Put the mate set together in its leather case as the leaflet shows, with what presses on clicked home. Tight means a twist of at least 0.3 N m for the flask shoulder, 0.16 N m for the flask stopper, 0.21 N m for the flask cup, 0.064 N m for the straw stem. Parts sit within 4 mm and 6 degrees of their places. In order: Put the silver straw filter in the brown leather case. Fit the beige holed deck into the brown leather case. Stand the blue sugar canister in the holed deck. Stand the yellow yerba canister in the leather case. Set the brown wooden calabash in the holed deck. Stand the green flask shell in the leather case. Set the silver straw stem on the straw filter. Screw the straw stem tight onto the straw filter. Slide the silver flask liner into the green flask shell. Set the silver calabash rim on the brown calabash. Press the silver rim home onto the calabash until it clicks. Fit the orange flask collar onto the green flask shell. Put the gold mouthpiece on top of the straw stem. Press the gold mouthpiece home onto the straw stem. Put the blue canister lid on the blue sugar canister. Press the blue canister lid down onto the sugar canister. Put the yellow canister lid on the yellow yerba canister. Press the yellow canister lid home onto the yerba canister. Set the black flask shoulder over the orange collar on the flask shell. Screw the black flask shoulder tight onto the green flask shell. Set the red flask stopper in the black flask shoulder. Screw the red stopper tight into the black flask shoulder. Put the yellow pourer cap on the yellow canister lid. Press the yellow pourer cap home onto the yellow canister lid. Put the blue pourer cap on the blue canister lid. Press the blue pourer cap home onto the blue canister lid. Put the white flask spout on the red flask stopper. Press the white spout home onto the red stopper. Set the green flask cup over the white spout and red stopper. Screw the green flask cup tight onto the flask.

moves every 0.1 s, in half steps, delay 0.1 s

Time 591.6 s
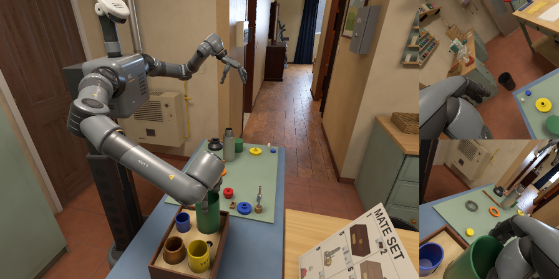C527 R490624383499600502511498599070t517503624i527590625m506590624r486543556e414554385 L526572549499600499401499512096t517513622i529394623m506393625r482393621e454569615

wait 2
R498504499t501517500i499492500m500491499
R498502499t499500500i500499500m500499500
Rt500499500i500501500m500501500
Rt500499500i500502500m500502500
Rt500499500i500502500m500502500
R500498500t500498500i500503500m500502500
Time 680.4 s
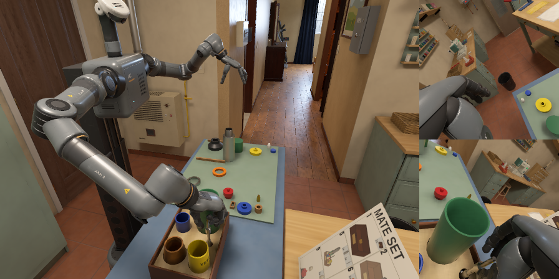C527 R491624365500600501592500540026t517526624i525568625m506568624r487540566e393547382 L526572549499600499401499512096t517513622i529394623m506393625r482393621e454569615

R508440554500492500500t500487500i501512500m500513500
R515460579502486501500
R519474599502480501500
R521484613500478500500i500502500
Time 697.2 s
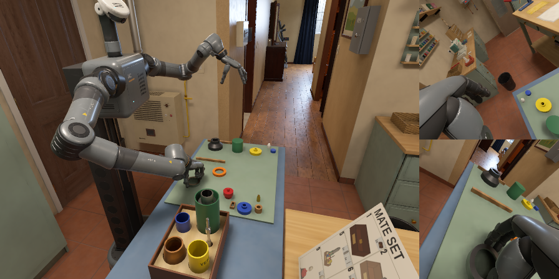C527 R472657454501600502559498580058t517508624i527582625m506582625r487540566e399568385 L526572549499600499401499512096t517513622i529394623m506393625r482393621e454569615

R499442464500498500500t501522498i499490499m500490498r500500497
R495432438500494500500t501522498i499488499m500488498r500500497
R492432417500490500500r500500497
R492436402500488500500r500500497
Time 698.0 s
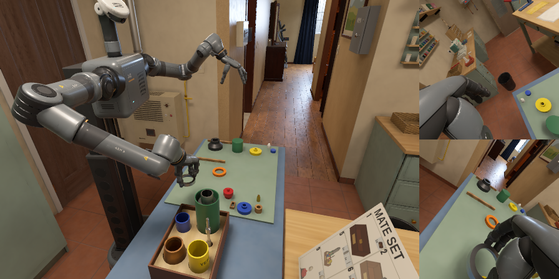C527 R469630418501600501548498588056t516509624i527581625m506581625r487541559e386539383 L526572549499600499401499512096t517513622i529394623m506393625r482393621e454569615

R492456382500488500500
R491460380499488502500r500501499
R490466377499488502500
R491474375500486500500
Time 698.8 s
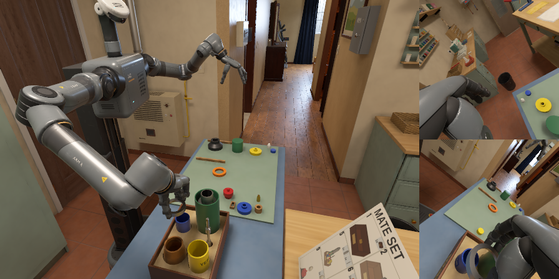C527 R466619367501600501531498595056t517509624i527581625m506581625r487542557e390548382 L526572549499600499401499512096t517513622i529394623m506393625r482393621e454569615

R495540443499494502500
R496552461
R497552477
R500542491
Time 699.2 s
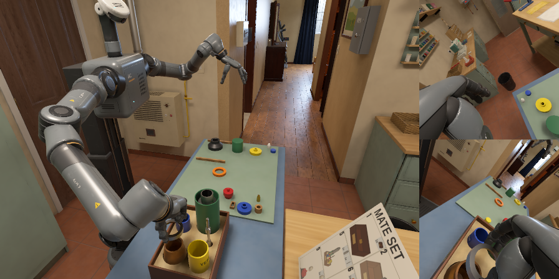C527 R465628357501600502528498596056t517509624i527581625m506581625r487542557e397559383 L526572549499600499401499512096t517513622i529394623m506393625r482393621e454569615

R499524497
Rt501523498r500501499
hold
hold
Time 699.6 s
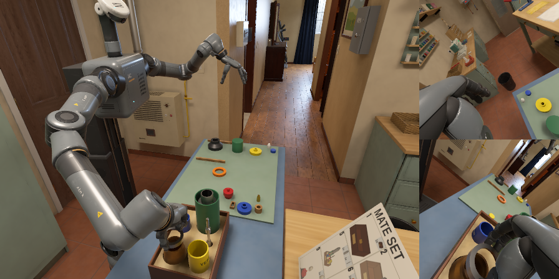C527 R465631357501600501528499596056t517509624i527581625m506581625r486543556e398561383 L526572549499600499401499512096t517513622i529394623m506393625r482393621e454569615

R499520502
R501540503501500498500
R502536501
R500524500
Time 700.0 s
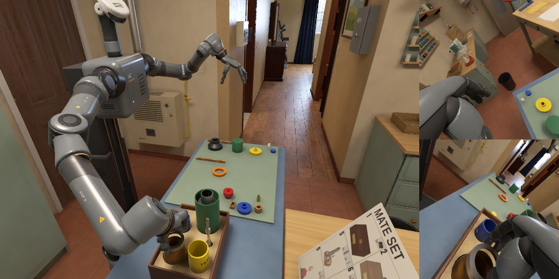C527 R465637357502600502528498596056t516509624i527581625m506581625r486543556e399564384 L526572549499600499401499512096t517513622i529394623m506393625r482393621e454569615

R498516499500500500500
R499512502
R499506502
hold
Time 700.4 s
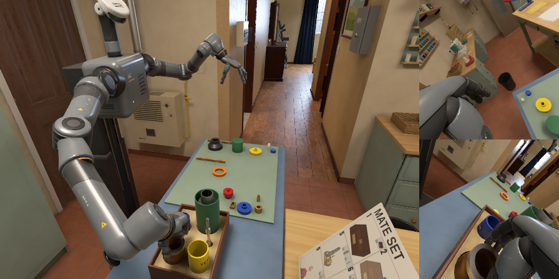C527 R465640357502600502528498596056t516509624i527581625m506581625r486543556e400566385 L526572549499600499401499512096t517513622i529394623m506393625r482393621e454569615

R500504500
hold
Rt502517498i499492499m500492498
R500502500t501506500i500497500m500497500
R500500500t500499500i500501500m500501500
Rt500499500i500501500m500501500
Rt500499500i500502500m500502500
Rt500498500i500502500m500502500
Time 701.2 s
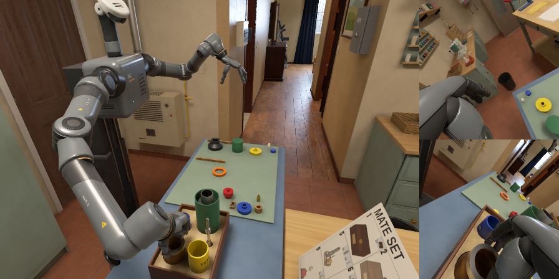C527 R465640357502600502528498596061t516506624i527583625m506583625r486543556e400566385 L526572549499600499401499512096t517513622i529394623m506393625r482393621e454569615

R500498500t500495500i501507500m500507500r500499502
R500490500502500501500t500495500i501507500m500507500r500499505
R500480500t501503500i500497500m500496500r500498510
R498478499502500501500t501511500i499490500m500488500r500498508
R498480499t500511500i499490500m500488500
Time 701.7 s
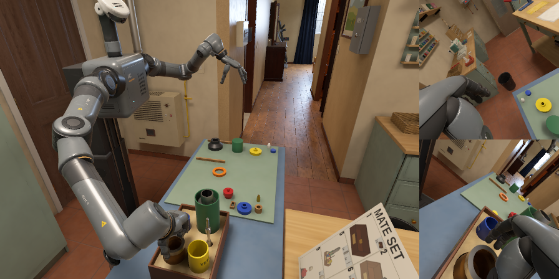C527 R465637357501600503528497596064t517504624i527586625m506585625r487541564e400564384 L526572549499600499401499512096t517513622i529394623m506393625r482393621e454569615

Rt500511500i499491500m500495500
Rt500509500m500496500
Rt500501500i500498500
R500502500t501508499i500494499m500492499r500500498
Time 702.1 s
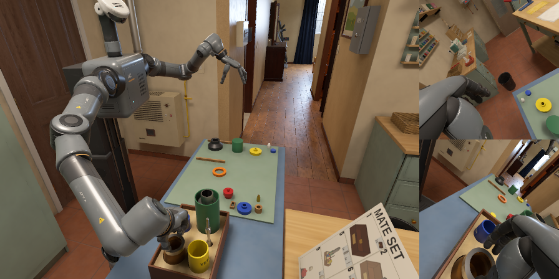C527 R465635357501600503528497596041t517518624i526575625m506576625r487540566e400564384 L526572549499600499401499512096t517513622i529394623m506393625r482393621e454569615

Rt500502500i500499500m500499500r500500501
R499502502t500509499i500496499m500496499r500500499
Rt499499500i500502500m500503500r500500501
R500502500m500502500
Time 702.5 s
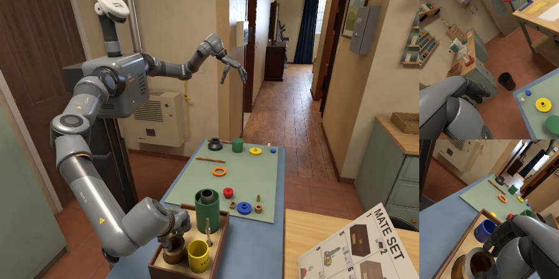C527 R465636357501600503528497596032t517523623i526572624m506571624r487540566e400564384 L526572549499600499401499512096t517513622i529394623m506393625r482393621e454569615

R500508500
R500514500t500498500
R500520500
R500530500
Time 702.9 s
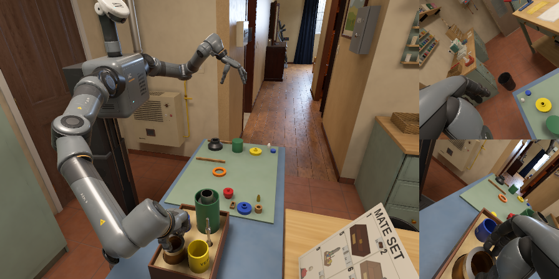C527 R465637357501600503528497596037t517520623i526574625m506574624r487540567e400565384 L526572549499600499401499512096t517513622i529394623m506393625r482393621e454569615

R498536499
R498542499
R498544499
R499540497t500500501
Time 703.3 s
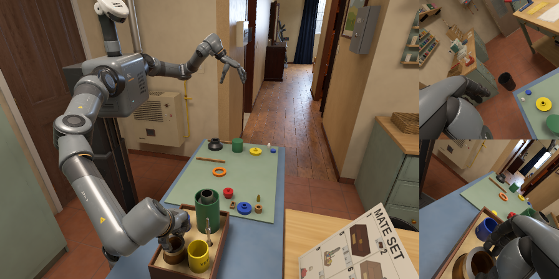C527 R465637357502600501529499596038t517519623i526574624m506574624r487540567e401565385 L525572550500600499401500512096t517513622i529394623m506393625r482393621e454569615

R499528497
R499516497t500500502
R499514497
R498514499
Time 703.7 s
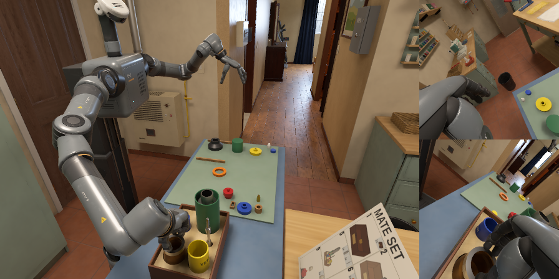C527 R465637357501600501528499596037t517520624i526574624m506574624r487540567e400565384 L525572549499600499401499512096t517513622i529394623m506393625r482393621e454569615

hold
hold
hold
R500506500t500498499i500502500m500502500
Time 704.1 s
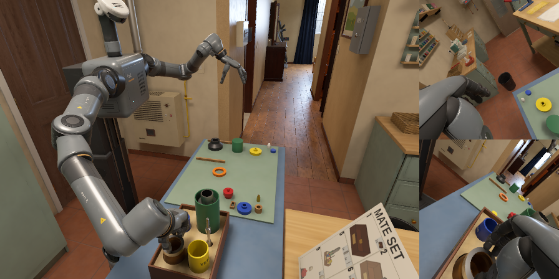C527 R465637357501600502528498596038t517519625i526574625m506574624r487540567e400565384 L525572550499600499401500512096t517513622i529394623m506393625r482393621e454569615

R500494500t500497499i500503500m500504500
R500476500
R499454502t500499500i500501500m500501500
R500434509
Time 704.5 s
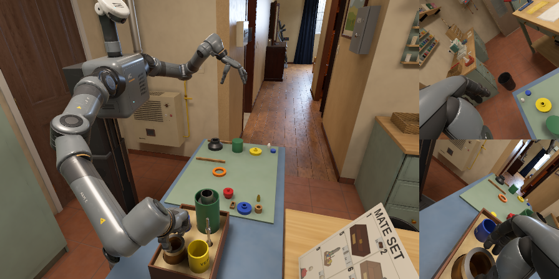C527 R465633357501600503528497596044t517516624i526577625m506577624r487540567e398561383 L526572549499600500401499512096t517513622i529394623m506393625r482393621e454569615

R503422517t500501500
R507426527
R513436539502498501500t500498500i500503500m500503500
R518448552502488501500t500492500i501508500m500508500
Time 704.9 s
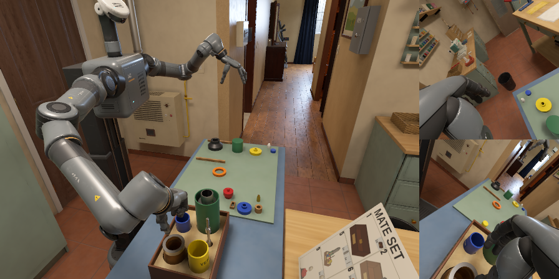C527 R466618362501600503528497596043t517517624i526577625m506577624r487540567e394551382 L526572549499600499401499512096t517513622i529394623m506393625r482393621e454569615

R522460567500480500500t500487500i501513500m500513500
R527476587500476500500t500484500i501515500m500516500
R532490603500474500500i501511500m500511500
R536502613500472500500
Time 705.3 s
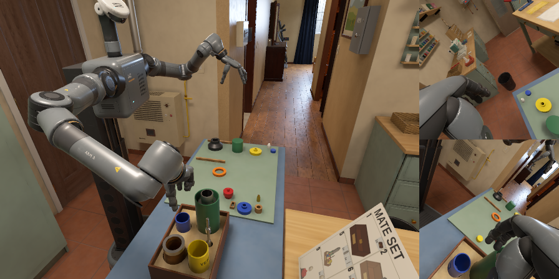C527 R472610379500600502513498599074t517502624i528592625m506592625r487540567e395548382 L526572549499600499401499512096t517513622i529394623m506393625r482393621e454569615

R538508619500472500500
R540514619500474500500
R538518619500474500500
R537522618500474500500
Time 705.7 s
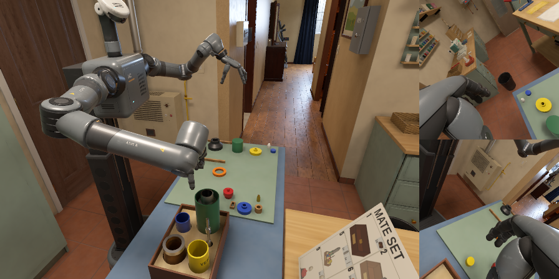C527 R480612405499600501492499600081t517498624i528595625m506595624r487540567e404555383 L526572549499600500401499512096t517513622i529394623m506393625r482393621e454569615

R537526618500474500500
R537532618501476498500
R537536616501476498500
R536540615499476497500
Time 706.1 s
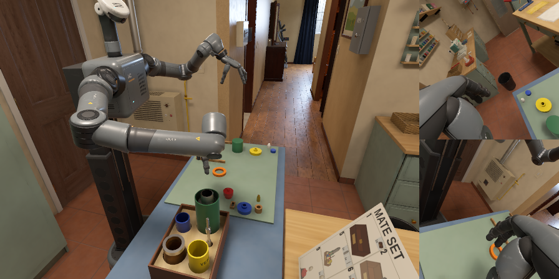C527 R489619431499600501472499596081t517498624i528595625m506595624r487540567e419566389 L526572549499600499401499512096t517513622i529394623m506393625r482393621e454569615

R536542613498476499500
R534544608500476500500
R532548603501476498500
R527554589501476498500
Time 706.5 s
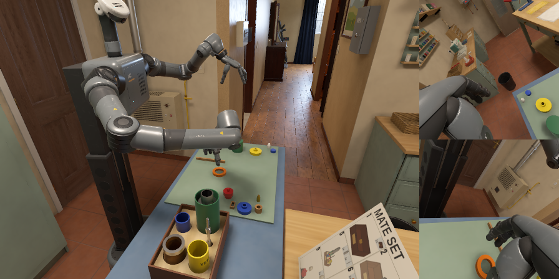C527 R497629455499600500455499589081t517498624i528595625m506595624r487540567e436574402 L526572549499600499401499512096t517513622i529394623m506393625r482393621e454569615

R522560573501480498500
R515568553499488497500
R510570535
R507558519
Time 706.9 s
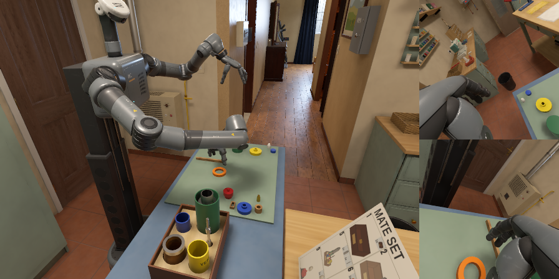C527 R501643470500600500444500583081t517498624i528595625m506595624r487540567e445581415 L526572549499600499401499512096t517513622i529394623m506393625r482393621e454569615

R501546507
R499524502
hold
hold
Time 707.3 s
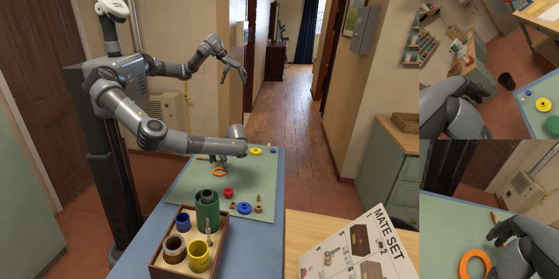C527 R502651472500600500444500583081t517498624i528595625m506595624r487540567e445583417 L526572549499600499401499512096t517513622i529394623m506393625r482393621e454569615

R498518499504502502500
R499536497505502502500
R498536499504500502500
R500524500t500502500i500498500m500497500
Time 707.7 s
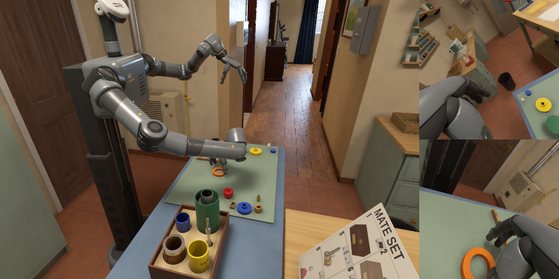C527 R502656472499600502445497583081t517498624i528595625m506595624r487540567e445585419 L526572549499600499401499512096t517513622i529394623m506393625r482393621e454569615

R500516500t500504500i500495500m500495500
R500510500m500495500
R500506500t500504500i500495500m500495500
Rt500504500i500495500m500495500
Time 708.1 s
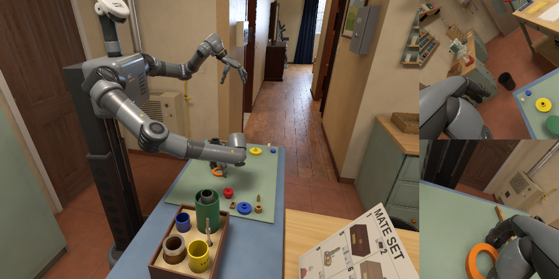C527 R502659472499600502444497583073t517501624i528591625m506590624r487540567e445586420 L526572549499600499401499512096t517513622i529394623m506393625r482393621e454569615

Ri500495500m500495500
Rt500505500i500495500m500495500
Ri500495500m500495500
Rt500505500i500495500m500495500
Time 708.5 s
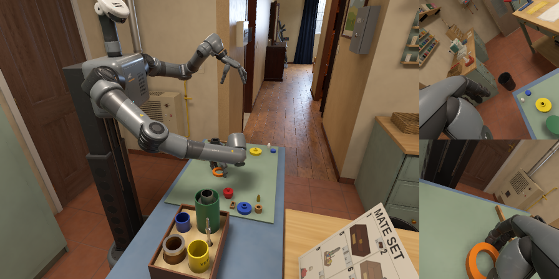C527 R502659471499600502445498583065t517503624i527584625m506584624r487540567e445586420 L526572549499600499401499512096t517513622i529394623m506393625r482393621e454569615

Rt500505500i500495500m500495500
Rt500501500i500499500m500501500
R498498499t500507501i500498500m500498500r500500499
R499480497t501514500i500496499m500495499r500500497
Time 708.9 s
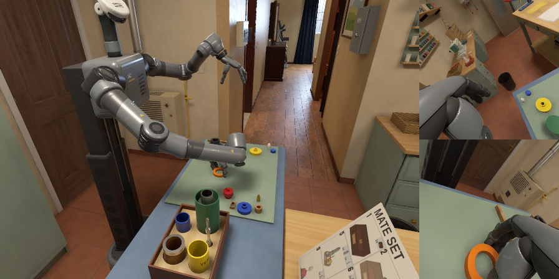C527 R502659472499600502444498583061t517504624i527582625m506582625r487540566e445586420 L526572549499600499401499512096t517513622i529394623m506393625r482393621e454569615

R500458489500502500500t501518499i499493499m500492498
R497438468500510500500t501517499i499492499r500500497
R493424444500518500500i499491499m500491498r500500497
R488420424500526500500r500500497e453474430
